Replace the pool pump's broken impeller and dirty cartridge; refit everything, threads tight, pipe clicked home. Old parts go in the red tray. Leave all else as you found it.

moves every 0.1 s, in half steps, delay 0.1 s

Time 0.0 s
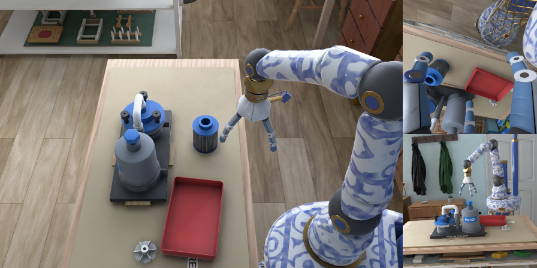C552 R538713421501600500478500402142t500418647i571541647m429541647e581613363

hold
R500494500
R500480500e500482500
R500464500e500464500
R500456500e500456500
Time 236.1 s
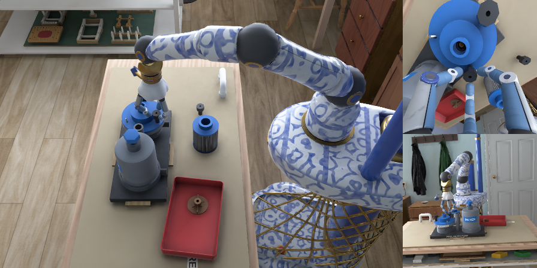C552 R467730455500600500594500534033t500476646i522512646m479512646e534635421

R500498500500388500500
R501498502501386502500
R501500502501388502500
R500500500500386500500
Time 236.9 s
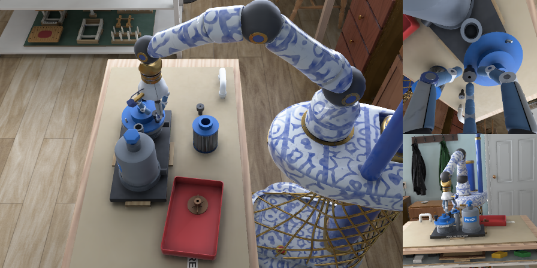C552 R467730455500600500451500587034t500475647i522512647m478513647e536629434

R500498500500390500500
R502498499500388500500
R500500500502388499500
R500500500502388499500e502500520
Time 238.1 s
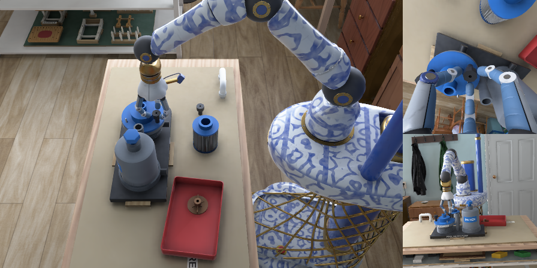C552 R467730455500600500496500400034t500475647i522512647m478513647e538628453

R500500500502388499500
R500498500501388502500
R500498500500388500500
R501500502500388500500
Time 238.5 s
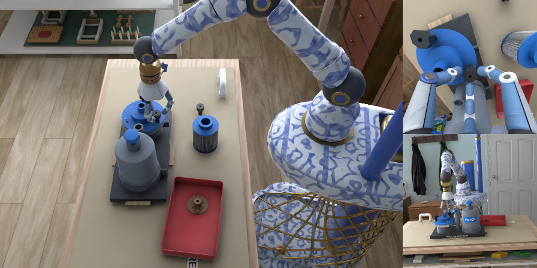C552 R467730455500600500574500433034t500475647i522512647m478513647e539629460

R500502500500392500500
R502502499500410500500e504516537
R504504499499428498500e504544577
R501500502500454500500e504552583
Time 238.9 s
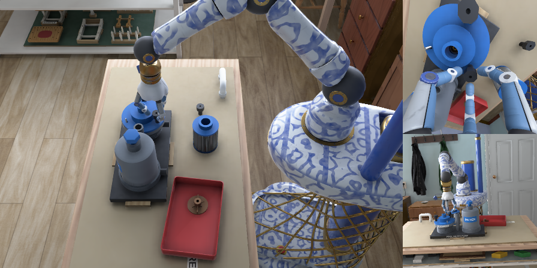C552 R467730455500600500600500505034t500475647i522512647m478513647e540632467

R496496506
hold
R501500496500500500500
Ri499500500
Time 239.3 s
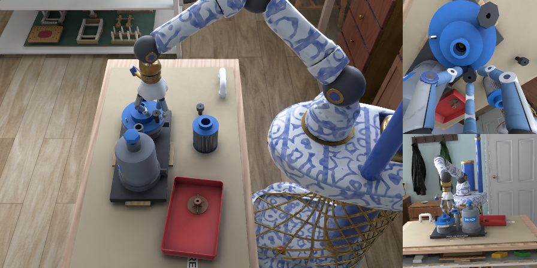C552 R467730455500600500597500526034t500475647i522512647m478513647e540639477

R500500500t500505500i495498500m504497500
R500504500500502500500
Rt500505500i495497500m505497500
Rt500505500i495497500m505497500
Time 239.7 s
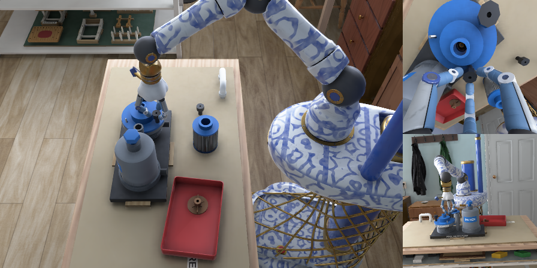C552 R467731455500600500597500525028t500478647i519511647m481511647e540639477

R500498500500520500500t500501500i499499500m501500500
R500500500500548500500t500507497i491495495m509495495
R500500500500576500500t500512494i484491491m515491491
R500500500500600500500t500512494i484491491m516490491
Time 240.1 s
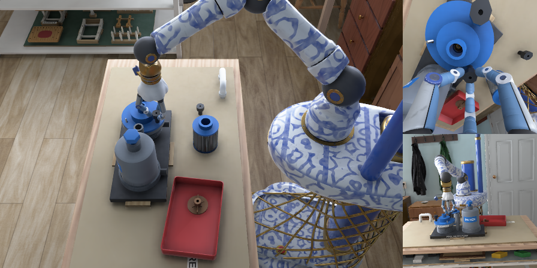C552 R467731455500600500600500500023t500480647i517509647m483510647e540637475

R500498500500610500500t500513494i482491490m517490491
R500498500500612500500t500514493i480490488m518488489e500486479
R500498500501612502500t500515493i479489488m519488489
R500498500500612500500
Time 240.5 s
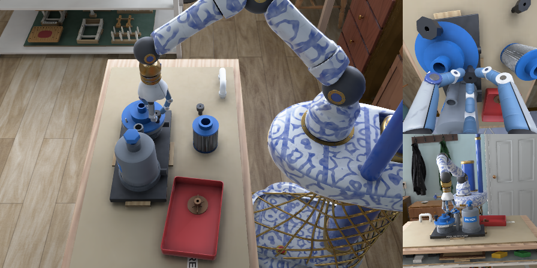C552 R467731455500600500575500433022t500481646i517509646m484510646e539635471

R500498500500614500500
R500498500500612500500
R500498500500612500500
R500498500500612500500
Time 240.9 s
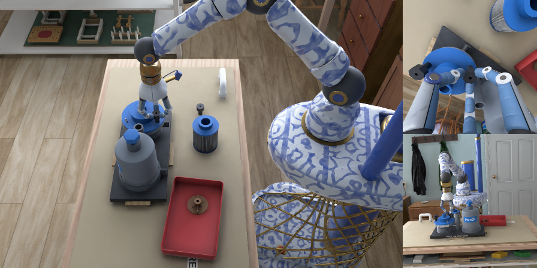C552 R467731455500600500488500401022t500481646i517509646m484509646e539631463

R500498500500614500500
R500498500499612503500
R500498500501612502500
R498498501500612500500
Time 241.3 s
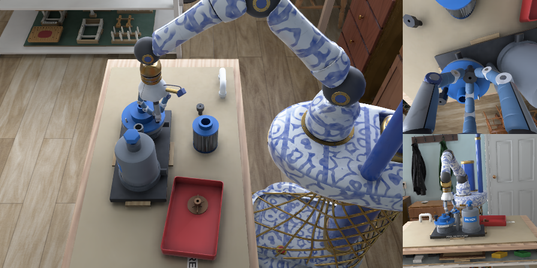C552 R467731455500600500422500437022t500481646i517509646m484509646e539629458

R498498501498614501500
R498498501498612501500
R498498501500610500500
R498498501500614500500
